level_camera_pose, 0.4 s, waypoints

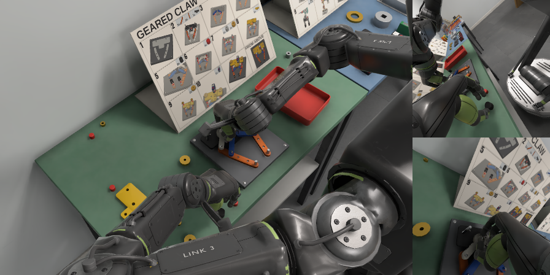R 46 882 629, -3 100 1, -35 -2 94, 3, tips 17 33 106, 18 59 109, 7 45 63, -10 43 55, -22 42 51. L 39 870 406, 1 100 -1, -71 0 -70, 25, tips 15 -26 125, 23 -67 125, 6 -67 125, -10 -40 66, -21 -39 60. Base. Camera 915, 0 82 57, 100 0 0
R512721407497600501465498594003t500500500i500500500m500500500r500500500l500500500 L510717352501600499429500430025t500500500i500500500m500500500r500500500l500500500 B500500500

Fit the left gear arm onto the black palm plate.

R512721407497600501464498593000t500503499i502495497l501499501 L510717352501600499429500429026r500499500
